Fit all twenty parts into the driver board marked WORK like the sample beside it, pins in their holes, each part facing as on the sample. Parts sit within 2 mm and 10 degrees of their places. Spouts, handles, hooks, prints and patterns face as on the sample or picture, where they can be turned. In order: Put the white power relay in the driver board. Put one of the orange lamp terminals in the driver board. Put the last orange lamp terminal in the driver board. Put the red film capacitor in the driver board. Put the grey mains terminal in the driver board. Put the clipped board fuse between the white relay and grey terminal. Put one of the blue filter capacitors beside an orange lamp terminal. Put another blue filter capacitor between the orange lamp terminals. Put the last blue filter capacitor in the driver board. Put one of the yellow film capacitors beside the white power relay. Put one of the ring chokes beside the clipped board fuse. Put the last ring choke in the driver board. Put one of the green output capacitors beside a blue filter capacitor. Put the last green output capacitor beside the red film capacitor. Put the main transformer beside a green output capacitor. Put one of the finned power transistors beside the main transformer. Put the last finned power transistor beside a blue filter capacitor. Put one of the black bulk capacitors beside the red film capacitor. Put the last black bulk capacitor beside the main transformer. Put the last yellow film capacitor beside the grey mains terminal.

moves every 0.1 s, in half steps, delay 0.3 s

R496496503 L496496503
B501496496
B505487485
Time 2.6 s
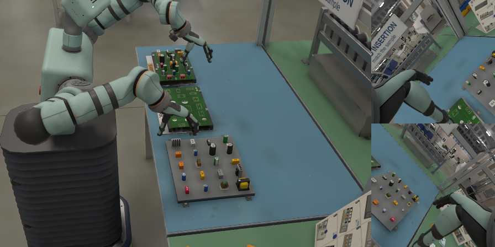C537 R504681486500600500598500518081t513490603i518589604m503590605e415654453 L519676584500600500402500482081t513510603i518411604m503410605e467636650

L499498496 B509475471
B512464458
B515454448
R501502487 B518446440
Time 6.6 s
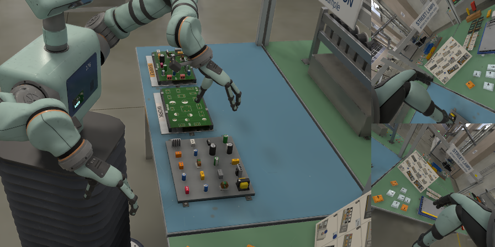C537 R472653391500600500596500473081t513490603i518589604m503590605e376611404 L528647473500600500404500527081t513510603i518411604m503410605e500604555

Lm500501500
Li498500500m500513500
Li497500500m500540488
Li496500500m501547471
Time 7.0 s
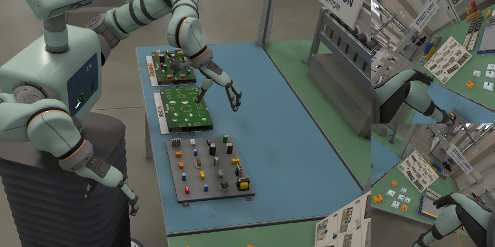C537 R472653391500600500596500473081t513490603i518589604m503590605e376611405 L529647473500600500404500527081t513510603i518411604m503410605e500604555

Li497500500m502537460
Li498500500m502517468
hold
hold
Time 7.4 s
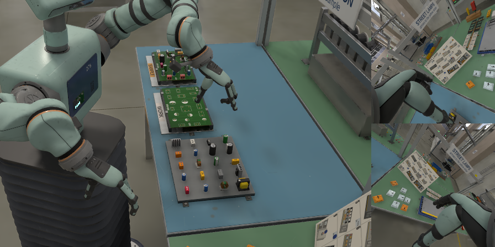C537 R472653391500600500596500473081t513490603i518589604m503590605e376611405 L529647473500600500404500527066t513510603i515411604m504454587e500604555

Lm500501498
L497496512t500495501i500505501m500500499
L496496528t500489501i500511501
L493496550t500488501i500511501
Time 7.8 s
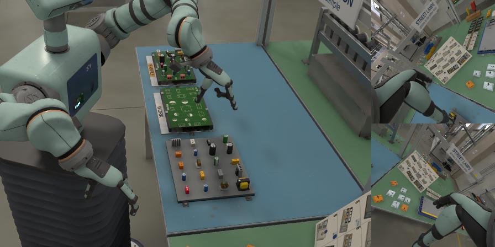C537 R472653391500600500596500473081t513490603i518589604m503590605e376611405 L529647473500600500404500527061t513510603i513411604m505463563e500604555

L489496576t500487500i500512500
L488496597500502500500t500488500i500513500
L485496614t500492500i500507500
L484496625501504502500t500488499i500512499m500500499
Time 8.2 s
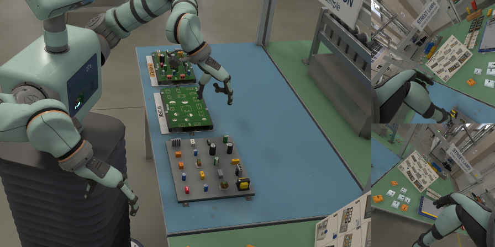C537 R472653391500600500596500473081t513490603i518589604m503590605e376611405 L528647480500600500404500527045t513500605i513422605m505463563e500603561

L483496628t500499500i500502500m499500500
L483496628501502502500t500499500i500503500m500501500
L483496628501502502500t501484497i501516497m500500498
L485498629501504502500t500499500i500499500m501500500
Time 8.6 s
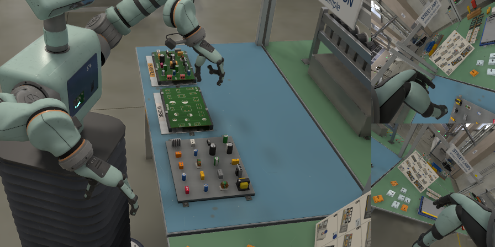C537 R472653391500600500596500473081t513490603i518589604m503590605e376611405 L525647505501600500404501529026t513488604i513435605m505463562e500602584

L485498629
L485496629501502502500i499491501m500500501
L483496628501502502500
L483498628501504502500
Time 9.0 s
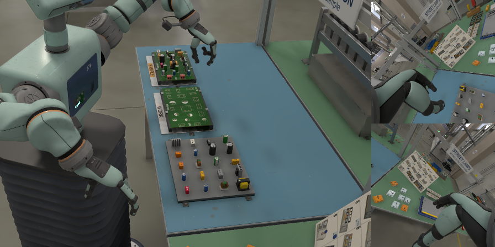C537 R472653391500600500596500473081t513490603i518589604m503590605e376611405 L522647533501600499405501532016t513481604i513441604m505463561e491607612

L485500626
L486514621503502500500
L487538610
L490568580
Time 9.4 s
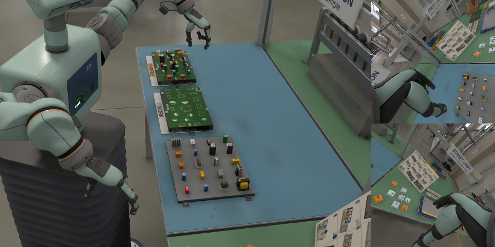C537 R472652391500600500596500473081t513490603i518589604m503590605e376611405 L518647560500600499406501534025t513487604i513435605m505464562e472618635

L495598536501500502500
L499594508e480518507
L500562500e495510504
L499536498
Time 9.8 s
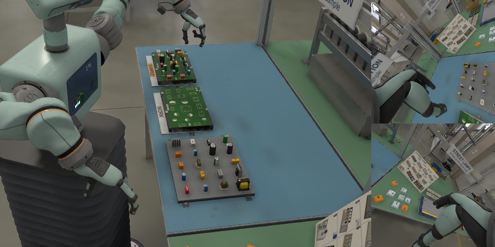C537 R472652392500600500596500473081t513490603i518589604m503590605e376612404 L516656579500600499406501535025t513487604i513435605m505464562e450628645

L498530501
L498528501
L498526504e504530505
L500528503e510560507
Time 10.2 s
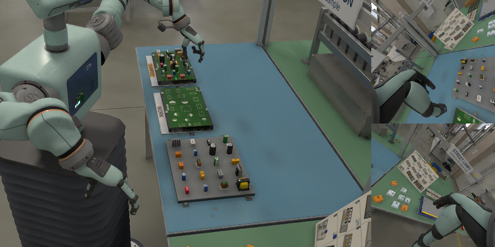C537 R472652391500600500596500473081t513490603i518589604m503590605e376611404 L516672580500600500406500535025t513487604i513435605m505464562e447630646

L500530500e510570507
Re500500500 L500554500e507580502
Re500500500 L499586498e503552500
L499604498e512474499
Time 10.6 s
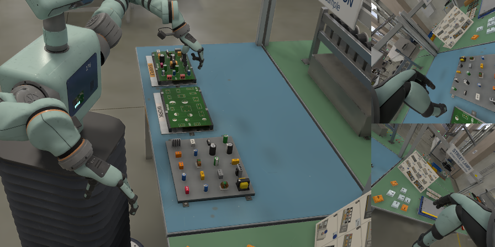C537 R472652391500600500596500473081t513490603i518589604m503590605e376611404 L516680581500600500406500534025t513487604i513435605m505464562e448637647

L498608501e537414490
L497600500e564412479
L496584498
L496558498
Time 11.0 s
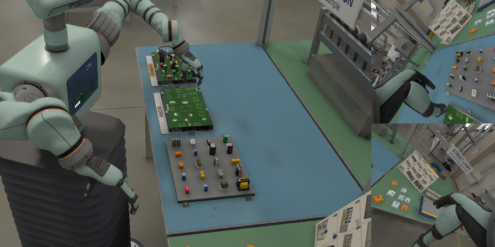C537 R472652392500600500596500473081t513490603i518589604m503590605e376611404 L517696581500600500406500534025t513487604i513435605m505464562e450644648

L497538500
L498518501
hold
hold
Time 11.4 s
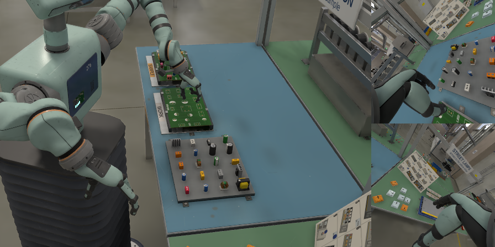C537 R472653391500600500596500473081t513490603i518589604m503590605e376611404 L516716580499600500406499534025t513487604i513435605m505464562e464630643

hold
hold
hold
hold
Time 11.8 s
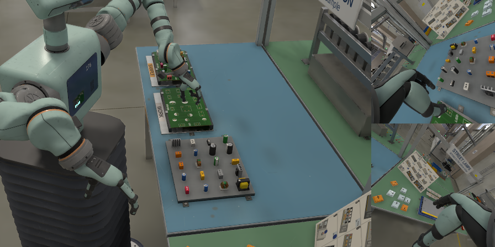C537 R472652391500600500596500473081t513490603i518589604m503590605e376611404 L516718581500600500406500535025t513487604i513435605m505464562e467629641

L497496500
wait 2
L495496516
L488496534500496500500
L484498555500488500500e428520524
L478498574500478500500e417512520
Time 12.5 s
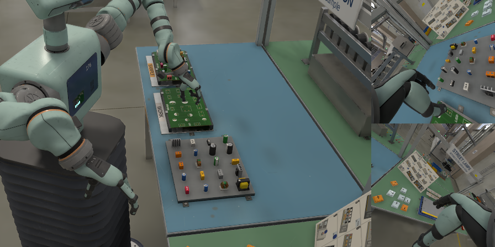C537 R472652391500600500596500473081t513490603i518589604m503590605e376611404 L516718580500600500406500534025t513487604i513435605m505464562e467629641

L474496595500458500500e414496512
L469496608502442499500e415486504
L468496614502434499500e423484498
L468498617500432500500e432482493
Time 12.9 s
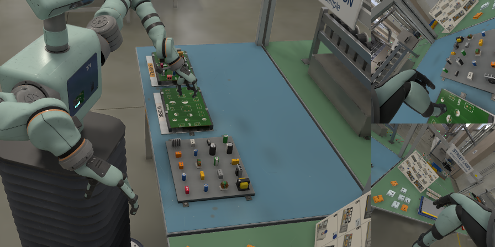C537 R472653391500600500596500473081t513490603i518589604m503590605e376612404 L513718592499600500403500526025t513487604i513435605m505464562e452633646

L469498618500430500500e453476490
L469498618503430500500e470476490
L469498618503432500500e480478490
L469500616500432500500e494476489
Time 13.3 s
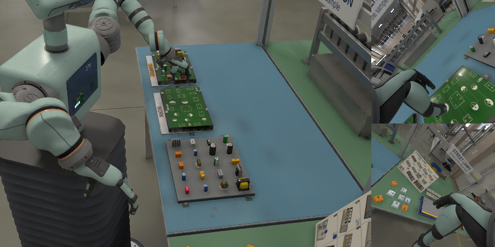C537 R471652391500600500596500473081t513490603i518589604m503590605e376611404 L505717620500600499404500473025t513487604i513435605m505464562e434629646

L471498617500430500500
L471498617503430500500
L469498618503430500500
L469500618501430502500
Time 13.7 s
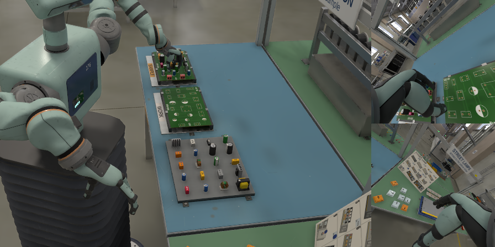C537 R472652391500600500596500473081t513490603i518589604m503590605e376611404 L498717646500600499430499429025t513487604i513435605m505464562e429624644

L471500617501432502500
L471498617503432500500e533512508
L469500616503432500500e540518510
L469504616500434500500
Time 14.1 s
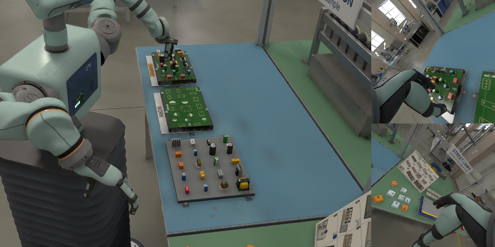C537 R472652391500600500596500473081t513490603i518589604m503590605e376611404 L491717672500600499475499403025t513487604i513435605m505464562e431622643

L472516609500450500500
L478528594503468500500
L487540560503484500500
L495550526
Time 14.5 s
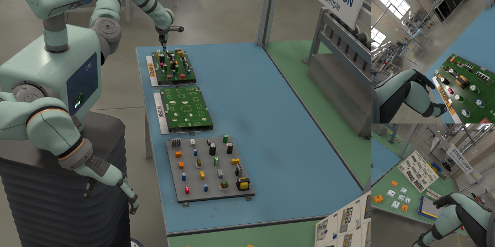C537 R472652392500600500596500473081t513490603i518589604m503590605e376611404 L484718697500600499524499403025t513487604i513435605m505464562e440625645

L499542508503500500500
L500524500
L499510498
hold
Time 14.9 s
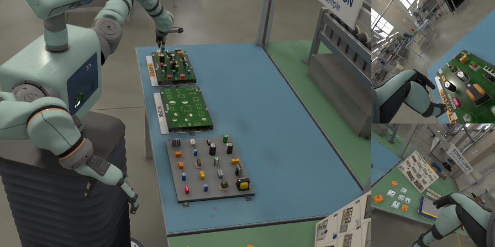C537 R472652392500600500596500473081t513490603i518589604m503590605e376611404 L482727708500600499534499406025t513487604i513435605m505464562e455631646

hold
hold
hold
hold
L500496497
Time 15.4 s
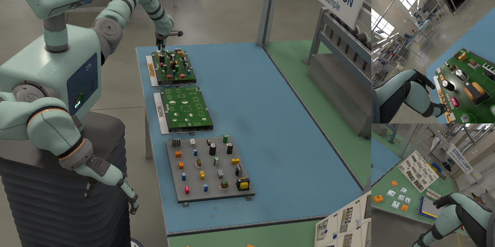C537 R472652392500600500596500473081t513490603i518589604m503590605e376611404 L482731708500600500534500406025t513487604i513435605m505464562e458633645

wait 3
L504498482500502500500
L508498461500506500500
L514496439500516500500
L519496418500532500500e466472498
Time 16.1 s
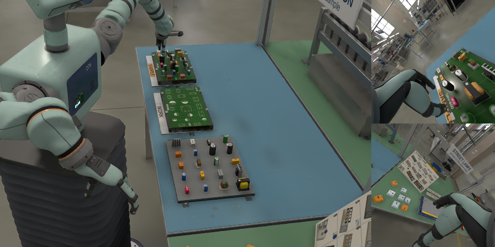C537 R472652392500600500596500473081t513490603i518589604m503590605e376611404 L482731708500600500533500406025t513487604i513435605m505464562e458633645

L522496403500554500500
L525496394500572500500
L529496388499580498500
L528498387497582500500
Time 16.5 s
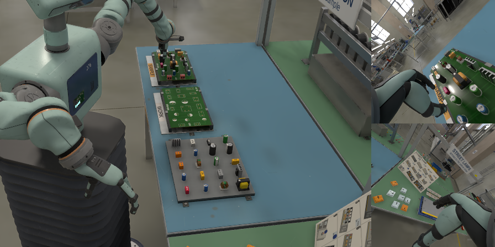C537 R472652392500600500596500473081t513490603i518589604m503590605e376612404 L485731696500600501520501402025t513487604i513435605m505464562e453629645

L527498387497582500500e469492498
L527498390497582500500e473498500
L527500390497582500500
L525500391498582501500
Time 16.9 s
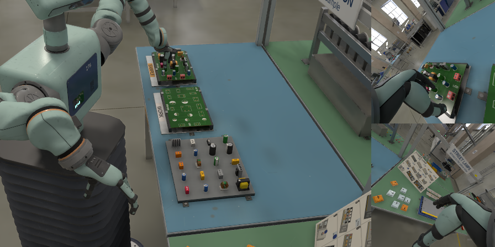C537 R472652391500600500596500473081t513490603i518589604m503590605e376612404 L491730672500600501464501407025t513487604i513435605m505464562e445624644

L525500391498582501500
L527498390498584501500
L528498391498584501500
L525500391498582501500
